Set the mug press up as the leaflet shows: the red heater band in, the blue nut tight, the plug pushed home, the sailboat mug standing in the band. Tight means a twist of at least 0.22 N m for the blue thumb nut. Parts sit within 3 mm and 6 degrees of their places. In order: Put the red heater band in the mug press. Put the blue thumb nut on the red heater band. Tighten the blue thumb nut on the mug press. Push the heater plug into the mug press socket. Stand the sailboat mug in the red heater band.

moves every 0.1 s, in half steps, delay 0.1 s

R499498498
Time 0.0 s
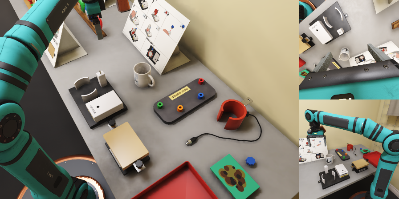C555 R448648442500600500470500596110

E510510
E535536
E567569
E595598
E605609
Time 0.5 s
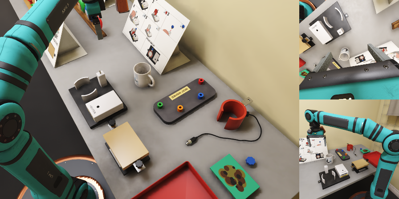C555 R448648442500600500471500596110

E594598
E565567
hold
hold
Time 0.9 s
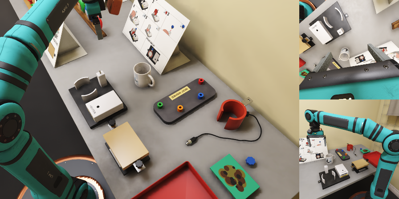C555 R448648442500600500470500596110

hold
hold
hold
hold
R516502488502498499500
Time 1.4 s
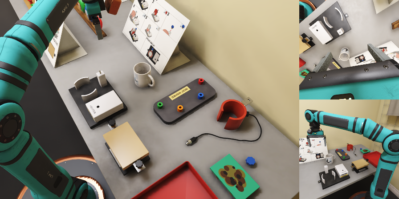C555 R448648442500600500471500596110

R537508480505496497500
R567516466510492495500
R589524459516490490500
R605530450521488486500
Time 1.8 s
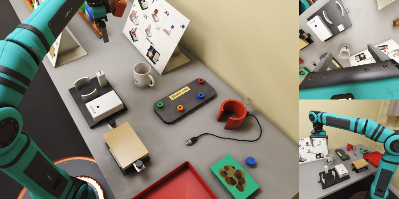C555 R458651438502600505467496594110

R616530447525488483500
R622532447525488479500
R625532446523488479500
R624532444518488477500
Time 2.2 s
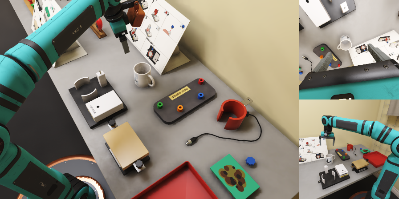C555 R478657430511598519459487590110

R626532440514488478500
R624534440506488478500
R623534439500488482500
R623534439495488484500
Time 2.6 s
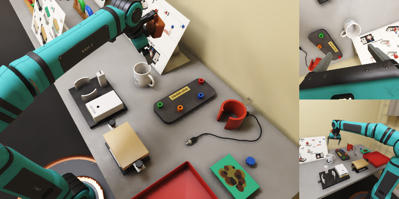C555 R499663420520595526451487586110

R622534438493490487500
R623534438491490488500
R623534437491490488500
R623536436490488489500
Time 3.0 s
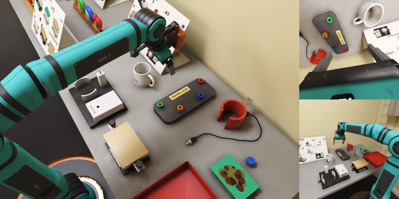C555 R520669410524594523445494583110

R623536437491488489500
R621538437490488490500
R620536439490490493500
R618538438491488496500
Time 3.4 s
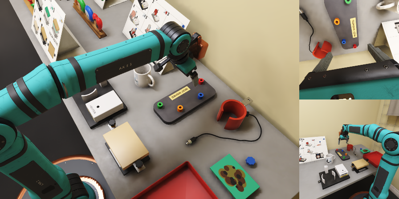C555 R541676399527594520439501579110

R620538439494488498500
R620540439496486499500
R618542440499488502500
R616544442502488501500
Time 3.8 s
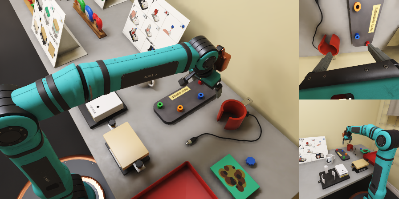C555 R562683389526595520433503574110

R612544445506488500500
R602544450506490500500
R587542456506492500500
R564538468
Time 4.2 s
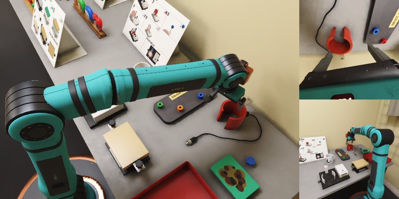C555 R580691381523594524428500570110

R543532478
R520518489
R507508496
hold
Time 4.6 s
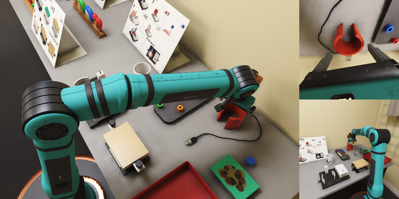C555 R586695378523594525428499569110

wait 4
R496496498
hold
hold
R499496499
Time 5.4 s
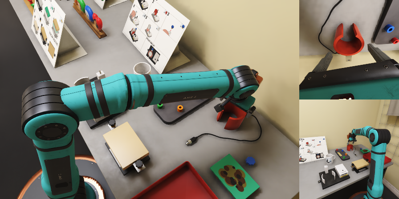C555 R586695378523594525428500569110

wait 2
R500514503
R503532506
R504550507
R504554507
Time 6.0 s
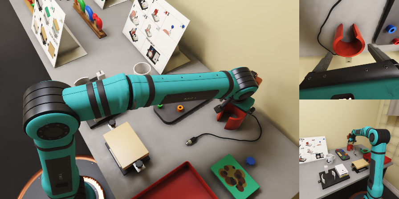C555 R586700379523594525428500569110

R503550506
R503540506
R503524503
hold
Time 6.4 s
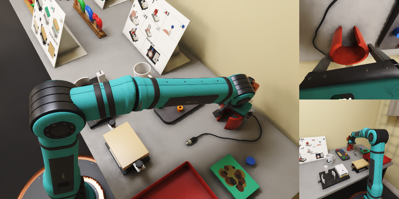C555 R587707380523594525428500569110

hold
R497498500500500500460
R497498500500500500460
R497498500500500500460
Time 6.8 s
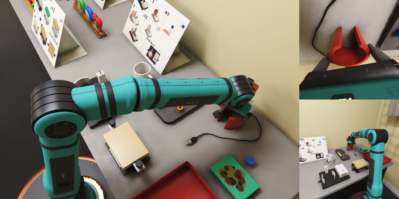C555 R587708380523594525428500569102

R499498499500500500490
R499498499500500500490
R499498499500500500490
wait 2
R497478500
R493456498
R475428491
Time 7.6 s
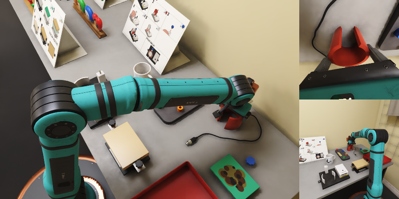C555 R587706380523594525428500569102

R452410482
R430400473
R417396469
R409400466
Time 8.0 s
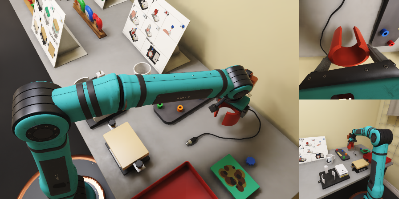C555 R577690376524594525428500569102

R405402464500498500500
R400404463
R400406462
R399408463
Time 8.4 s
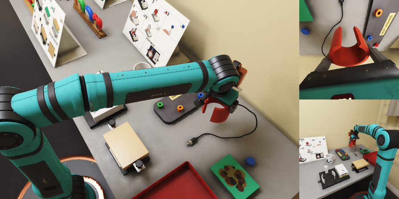C555 R561674370523594525427500569102

R398410465
R393412466
R391414469
R388418471
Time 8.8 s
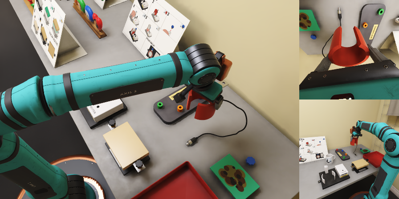C555 R543660364523594525427500569102

R385422474
R380428478
R376434482
R373440488
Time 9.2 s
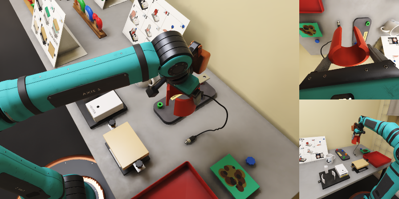C555 R523648360524594525427500569102

R370446491
R367452496500498500500
R364460502
R363470509
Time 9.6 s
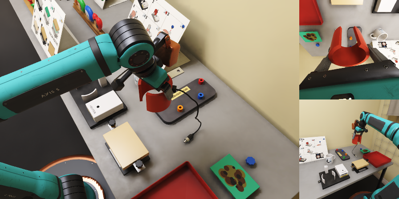C555 R501640359524594525427500568102

R364478515
R368488525
R374498533
R387508540
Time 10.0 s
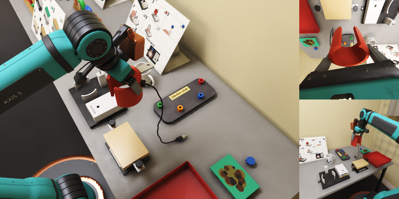C555 R478637363524594524427501568102

R400516545
R409522549
R415528555
R419532560
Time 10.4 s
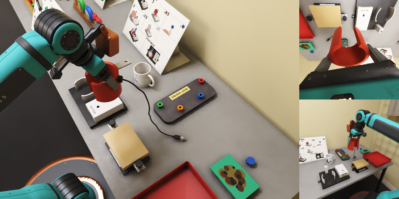C555 R462641371524594524427501568102

R423540567
R427548574501498501500
R428556581
R429564588
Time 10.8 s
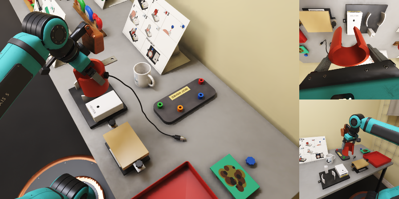C555 R450649382524594525427501568102

R430570595
R433574598
R434578599
R434580597
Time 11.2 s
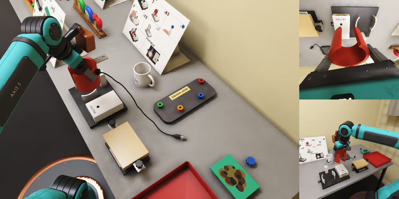C555 R439661398524594525427500568102

R437582594
R440584588
R448586576
R463584554
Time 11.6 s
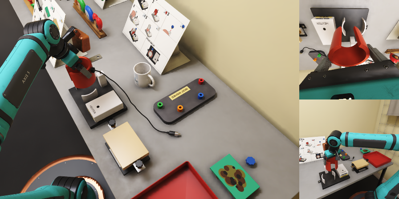C555 R429676413523594525427500568102

R478576529
R491562511
R494548503
R497526500
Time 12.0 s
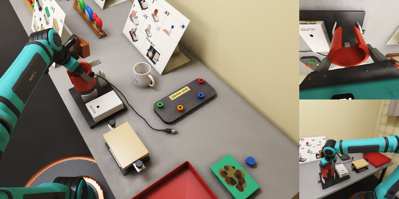C555 R426688417523594525426500568102

hold
hold
hold
R497498500
R497502500
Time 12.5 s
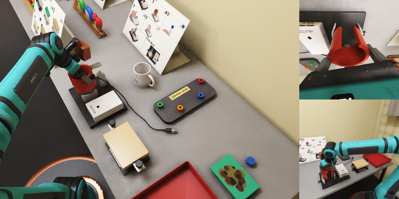C555 R426689417523594525426500568102

R497508497
R497510497
R497510497
R499510499
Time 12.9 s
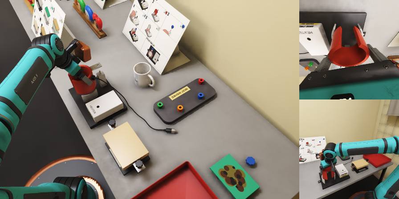C555 R426691417523594525426500568102

R499510499
R499510499
R497510500
R497510500
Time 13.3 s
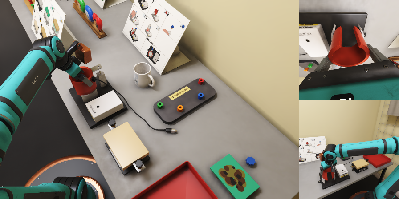C555 R426694417523594525426500568102

R499510499
R499508499
R499508499
R499508499
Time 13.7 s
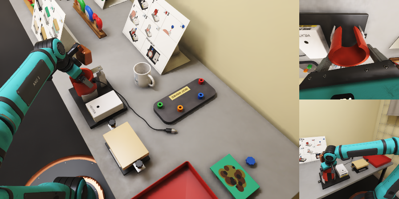C555 R426696417523594525426500568102

R499510499
R499510499
R499510499
R497510497
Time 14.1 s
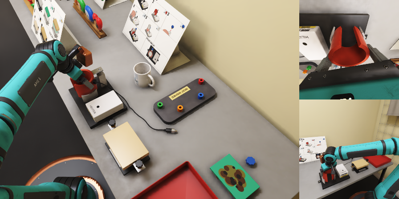C555 R426698417523594525426500568102

R497510497
R499510499
R497510500
R497510500
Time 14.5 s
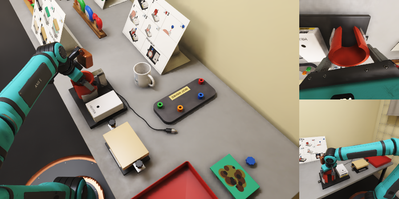C555 R426701417523594525426500568102

R497510500
R499508499
R499508499
hold
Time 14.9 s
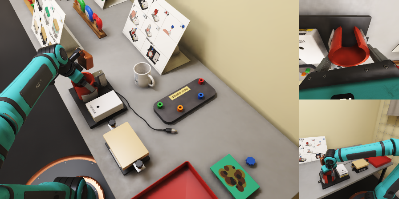C555 R426703417523594525426500568102

hold
R499502499500500500514
hold
hold
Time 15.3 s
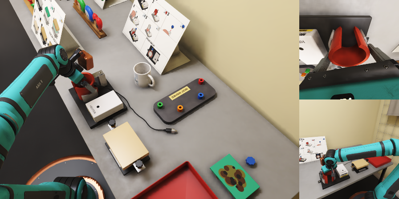C555 R426703417523594525426500568110

hold
R499478499
R500454497
R506432495
R517426489501500501500
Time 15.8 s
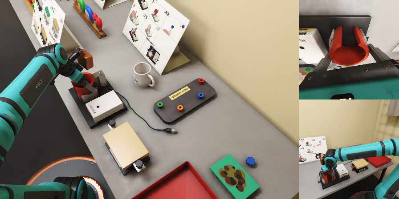C555 R426699417523594525426500568110

R546438476500500503500
R574456462500500506500
R597476449501500507500
R604486445501500507494
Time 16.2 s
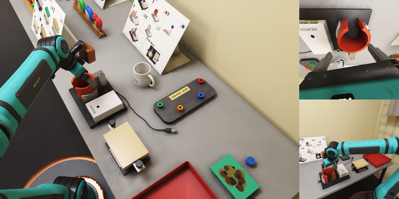C555 R435690412520595525426498568110

R610492442501500507500
R613496443500500506492
R617500439500502503500
R622502438499504499489
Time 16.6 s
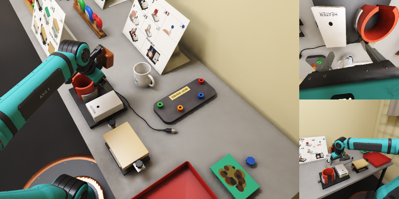C555 R454688403515595526426493567097

R626504436496504493500
R628506435495504491489
R629508433493504490500
R629508433493506490490
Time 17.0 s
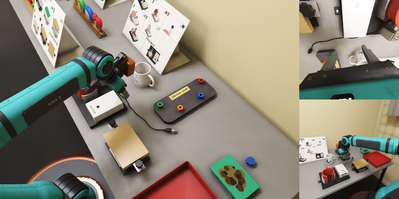C555 R475689392518595525427496569075

R630510434492506488500
R628510434492506489492
R629510434490504490500
R629510433492504492495
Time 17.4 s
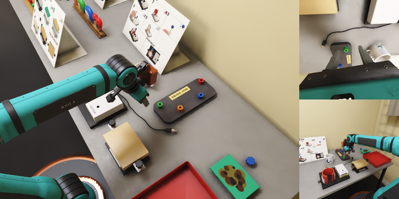C555 R497691381523595521429502571057

R630510434491504492500
R629512434491504492500
R628512434493504493500
R627514434493504493500
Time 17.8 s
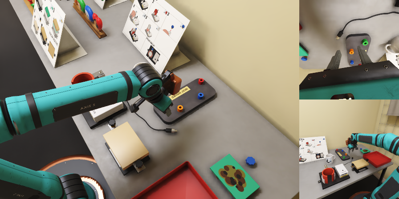C555 R519693370527595516431507572052

R629512435493504493500
R628514434493504493500
R626514435494504495500
R626516434493504499500
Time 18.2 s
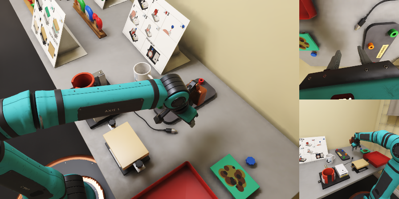C555 R541695359530595512433512573052

R624518435493504505500
R624520434492504512500
R621522434491504519500
R618524434490504526500
